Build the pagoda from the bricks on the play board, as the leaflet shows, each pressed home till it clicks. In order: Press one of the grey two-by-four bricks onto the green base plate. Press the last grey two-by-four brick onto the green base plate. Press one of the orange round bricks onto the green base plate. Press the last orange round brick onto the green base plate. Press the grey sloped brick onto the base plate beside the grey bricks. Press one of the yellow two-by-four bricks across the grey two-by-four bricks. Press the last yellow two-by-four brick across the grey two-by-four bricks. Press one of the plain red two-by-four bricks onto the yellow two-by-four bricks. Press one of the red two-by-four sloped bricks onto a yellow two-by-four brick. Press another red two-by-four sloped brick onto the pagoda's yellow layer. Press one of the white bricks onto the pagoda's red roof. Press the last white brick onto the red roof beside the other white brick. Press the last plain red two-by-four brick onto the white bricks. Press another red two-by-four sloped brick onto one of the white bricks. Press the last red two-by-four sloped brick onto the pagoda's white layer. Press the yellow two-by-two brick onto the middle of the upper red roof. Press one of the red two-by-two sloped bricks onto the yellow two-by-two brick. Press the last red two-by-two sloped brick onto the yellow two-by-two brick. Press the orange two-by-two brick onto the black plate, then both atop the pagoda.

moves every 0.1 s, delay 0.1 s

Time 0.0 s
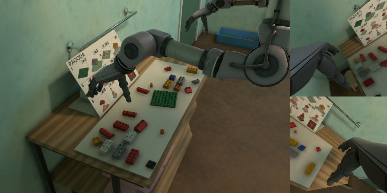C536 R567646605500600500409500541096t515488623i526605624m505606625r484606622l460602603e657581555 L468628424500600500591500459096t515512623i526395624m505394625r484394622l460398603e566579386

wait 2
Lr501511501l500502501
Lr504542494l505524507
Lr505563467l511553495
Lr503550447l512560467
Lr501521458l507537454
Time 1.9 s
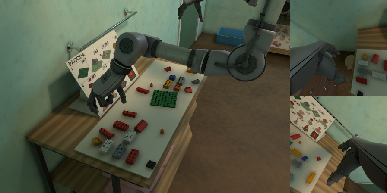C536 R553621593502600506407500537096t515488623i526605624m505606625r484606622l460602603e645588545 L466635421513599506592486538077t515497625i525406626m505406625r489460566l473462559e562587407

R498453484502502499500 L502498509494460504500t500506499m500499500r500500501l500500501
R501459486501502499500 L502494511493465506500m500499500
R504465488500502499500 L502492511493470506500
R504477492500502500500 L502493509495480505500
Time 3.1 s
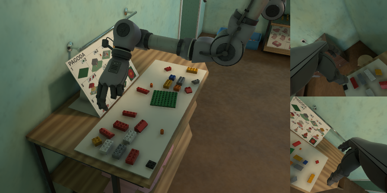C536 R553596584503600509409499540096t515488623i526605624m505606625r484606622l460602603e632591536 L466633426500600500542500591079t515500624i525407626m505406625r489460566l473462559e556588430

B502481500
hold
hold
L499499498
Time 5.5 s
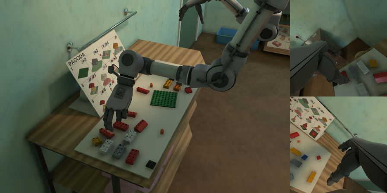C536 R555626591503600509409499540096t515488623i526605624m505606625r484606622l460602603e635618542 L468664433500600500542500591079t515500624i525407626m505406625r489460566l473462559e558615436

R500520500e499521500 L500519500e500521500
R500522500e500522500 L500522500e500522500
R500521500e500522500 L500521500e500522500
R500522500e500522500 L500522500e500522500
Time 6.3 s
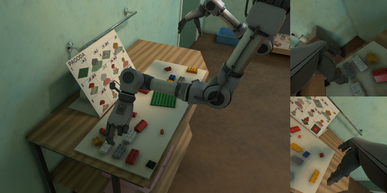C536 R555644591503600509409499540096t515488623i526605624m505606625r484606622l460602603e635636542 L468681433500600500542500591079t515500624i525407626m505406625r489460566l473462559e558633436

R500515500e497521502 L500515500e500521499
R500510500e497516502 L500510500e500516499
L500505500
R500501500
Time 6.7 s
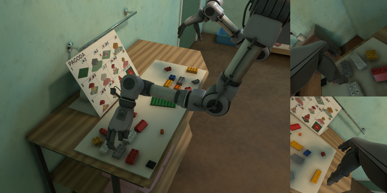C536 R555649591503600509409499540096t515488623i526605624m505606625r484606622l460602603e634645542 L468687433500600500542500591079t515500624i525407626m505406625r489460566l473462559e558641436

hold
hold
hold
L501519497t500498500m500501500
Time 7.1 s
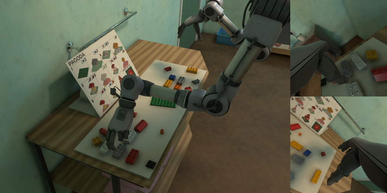C536 R555649591503600509409499540096t515488623i526605624m505606625r484606622l460602603e634645542 L468687433500600500542500591079t515500624i525407626m505406625r489460566l473462559e558642436

L501536494t500494500i500503500m500505500
L502535494
L501522498t500494500i500503500m500505500
L500510500t500495500i500503500m500505500
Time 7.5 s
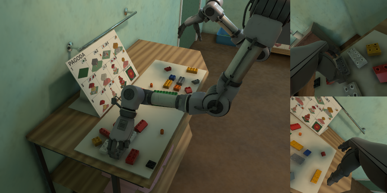C536 R555650591503600509409499540096t515488623i526605624m505606625r484606622l460602603e634645542 L469698431500600500542500591070t515495624i524409626m505411625r489460566l473462559e559642435

L500505500t500495500i500504500m500505500
Lt500495500m500505500
Lt499500500i500504500m500505500
Li500504500m500499500
Li500504500m500499500
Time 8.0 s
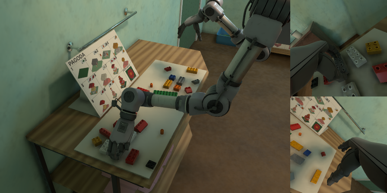C536 R555650591503600509409499540096t515488623i526605624m505606625r484606622l460602603e634645542 L468700431500600500542500591062t515492624i524415626m505416625r489460566l473462559e559642436

Lt500499500i500504500
Lt501493500i500502500m500504500
Lt501480498i499508499m500510498r500500498l500500498
Lt502468495i499514499m500515497r500500497
Lt502466493i499516498m500516496r500500497l500500497
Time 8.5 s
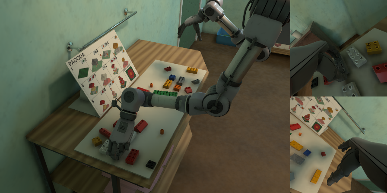C536 R555650591503600509409499540096t515488623i526605624m505606625r484606622l460602603e634645542 L469700431500600500542500591059t515490624i524417625m505416625r489460565l473462558e559642436

L500498501t503465493i499518498m500518496r500500497
L500495501r500500497l500500498
L500485501500503500500r500500497l500500498
L500477501500508500500r500499497l500500498
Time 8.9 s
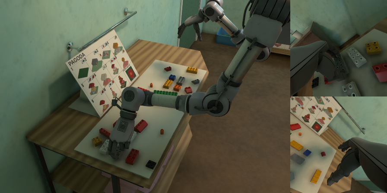C536 R555650591503600509409499540096t515488623i526605624m505606625r484606622l460602603e634645542 L469699431500600500542500591058t514489624i524417626m505417625r489460561l473462556e559642436

L502476503500521500500
L504480505500534500500r500499498l500499498
L505484506500542500500
L504488506500543500500r500499498l500499498
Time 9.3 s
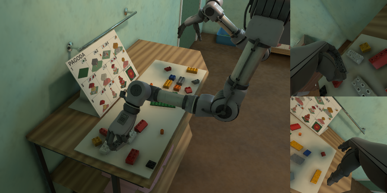C536 R555650591503600509409499540096t515488623i526605624m505606625r484606622l460602603e634645542 L470689433500600500571500570058t514490624i524417626m505417625r488459558l473462553e565643431

L503492507501543500500
L503495507501543500500
L504498506501543500500t504465492r500499499l500499499
L504498506501543500500
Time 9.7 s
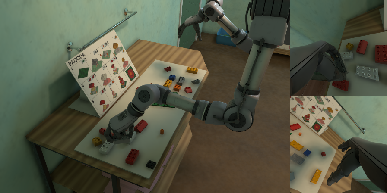C536 R555650591503600509409499540096t515488623i526605624m505606625r484606622l460602603e634645542 L471686436501600500599499517058t514490624i524417626m505417625r488458556l473461552e573643418

L503499507501544500500
L503499507501543500500
L504500507501542500500
L504500506501543499500
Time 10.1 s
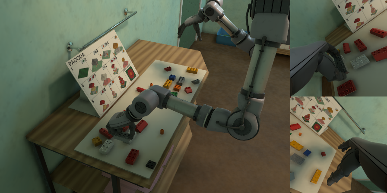C536 R555650591503600509409499540096t515488623i526605624m505606625r484606622l460602603e634645542 L473686439500600499590499456057t514489624i524417626m505417625r488457555l472460551e571639404

L503501506501543499500
L502501507501543499500
L503503507501544499500
L504504507501542499500
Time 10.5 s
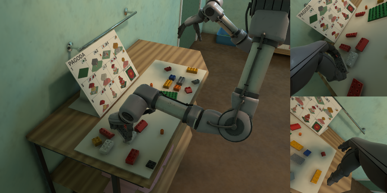C536 R555650590503600509409499540096t515488623i526605624m505606625r484606622l460602603e634645542 L474687442500600498547499412057t514489624i524417626m505417625r488457555l472460551e562634396

L503505506501539499500
L503506506501535499500
L502507505501527499500
L502508503500519499500
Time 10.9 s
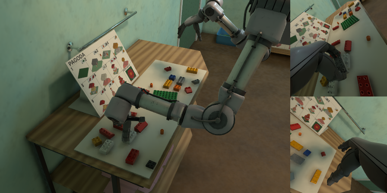C536 R555650591503600509409499540096t515488623i526605624m505606625r484606622l460602603e634645542 L476689444500600499495499400057t514489624i524417626m505417625r488457555l472460551e551632402

L501506502500510499500
hold
hold
hold
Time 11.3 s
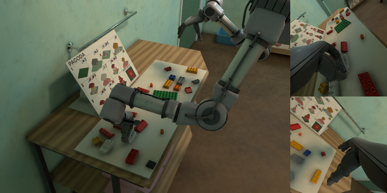C536 R555650591503600509409499540096t515488623i526605624m505606625r484606622l460602603e634645542 L476691445500600500483500402057t514489624i524417626m505417625r488457555l472460551e546632407

hold
B499495500
B498485500
B497474500
B496463500
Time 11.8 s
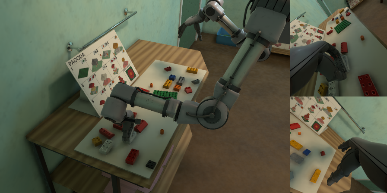C536 R557650593503600509409499540096t515488623i526605624m505606625r484606622l460602603e635645544 L478690447500600499483499401057t514489624i524417626m505417625r488457555l472460551e548632408

B495454500
B494446500
B493440501
B493435501
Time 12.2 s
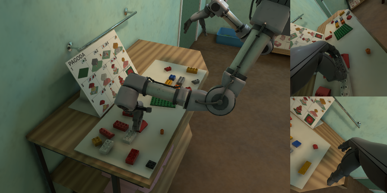C536 R567650611503600509409499540096t515488623i526605624m505606625r484606622l460602603e644645560 L488691465501600500483500401057t514489624i524417626m505417625r488457555l472460551e557632424

B492431500
B492430500
B492430500
B492434501
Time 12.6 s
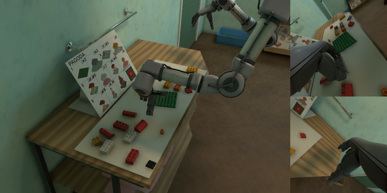C536 R582650636503600509408499540096t515488623i526605624m505606625r484606622l460602603e659645584 L503691490501600500483500401057t514489624i524417626m505417625r488457555l472460551e572632448

L499499498t505465492 B493437500
B493442500
B494450500
B495458501
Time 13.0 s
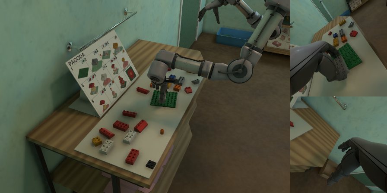C536 R596649658503600509408499540096t515488623i526605624m505606625r484606622l460602603e673645607 L517691512501600500483500401057t516489624i524417626m505417625r488457555l472460551e586632471

B497468500
B498478500
B499488500
Lt502466492
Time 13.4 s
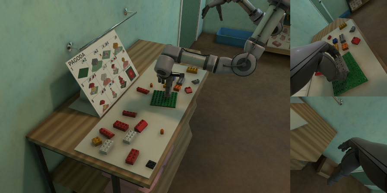C536 R602649669503600509408499540096t515488623i526605624m505606625r484606622l460602603e680645620 L523691523501600500483500401057t516489624i524417626m505417625r488457555l472460551e593632484

hold
hold
hold
hold
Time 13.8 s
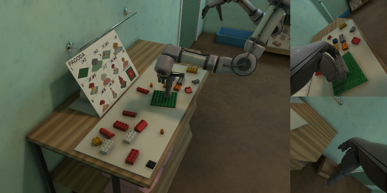C536 R601650669503600509408499540096t515488623i526605624m505606625r484606622l460602603e680645621 L523691522501600499483500401058t515489624i524417626m505417625r488457555l472460551e594632484

hold
hold
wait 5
L500509499500501500500
L499517498
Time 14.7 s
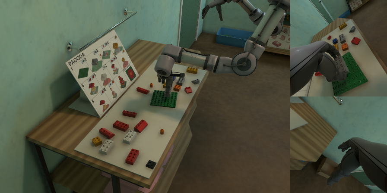C536 R602650669503600509408499540096t515488623i526605624m505606625r484606622l460602603e680645621 L523691523501600499483500401058t515489624i524417626m505417625r488457555l472460551e594632485

L499516499
L499510499
L499506499
L500504499
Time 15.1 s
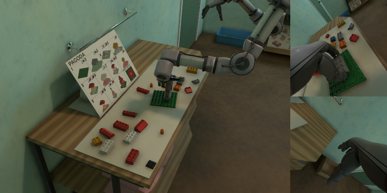C536 R602650669503600509408499540096t515488623i526605624m505606625r484606622l460602603e680645621 L523696522501600500482500402058t515489624i524417626m505417625r488457555l472460551e593633487

L500503500
L501502500
hold
hold
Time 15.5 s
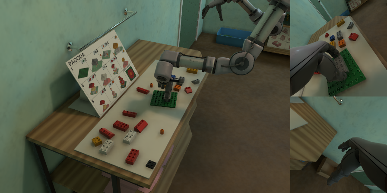C536 R602650669503600509408499540096t515488623i526605624m505606625r484606622l460602603e680645621 L523698522501600499482500402058t515489624i524417626m505417625r488457555l472460551e593633488

hold
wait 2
L501503500500501499500
L502506500500501498500
L503508500500500498500
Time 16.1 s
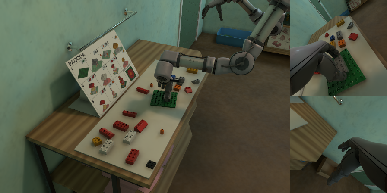C536 R602650669503600509408499540096t515488623i526605624m505606625r484606622l460602603e680645621 L523698522501600500482500402057t515489624i524417626m505417625r488457555l472460551e592633488

L504511500
L505513500
L505513499
L505511499
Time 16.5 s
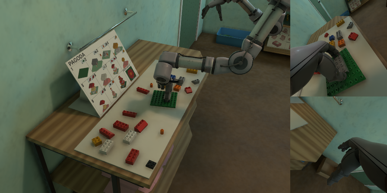C536 R601650669503600509408499540096t515488623i526605624m505606625r484606622l460602603e681645621 L523699522502600500482500402057t515490624i524417625m505417625r488457555l472460551e592633489

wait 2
L504508499t501482498i499509499m500509499
L503505500t500499500i500501500m500501500
L502503500t500501500i500499500m500499500
L501501499500500500500
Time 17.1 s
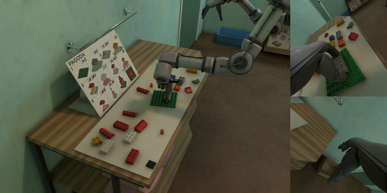C536 R601650669503600509408499540096t515488623i526605624m505606625r484606622l460602603e681645621 L523699522502600500482500402060t515492624i524417625m505417625r488457555l472460551e592633489

L499498499t500499500i500499500m500499500
L499497500t501500500i500499500m500499500
L499495501t501504500i500495500m500495500r500500501
L500492501t501508500i501492500m500492500r500502505l500501504
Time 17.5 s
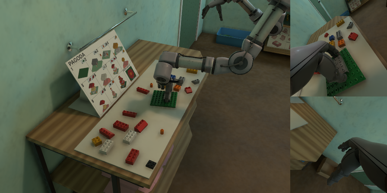C536 R602650669503600509408499540096t515488623i526605624m505606625r484606622l460602603e680645621 L523699522502600500482500402063t515493624i524415625m505415625r488457555l472460551e592633489

L501485501t500509500i501490500m500490500r500501505l501502505
L503478505500501500500t500505500i501494500m500494500r500501505l501502506
L510474519500503500500i500499500m500498500r500501505l500501504
L519477535500506501500t500499501r500501505l500500503
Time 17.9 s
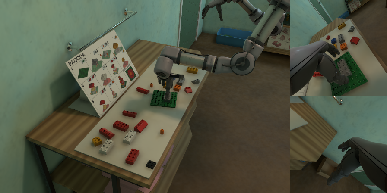C536 R602650669503600509408499540096t515488623i526605624m505606625r484606622l460602603e680645621 L524691524502600499481500402081t515501624i525405625m505405625r488459561l473462557e593633486

L526486547500508501500r500501504
L528495551500508500500m500501500l500500501
L527502551501508500500
L526506549501508500500
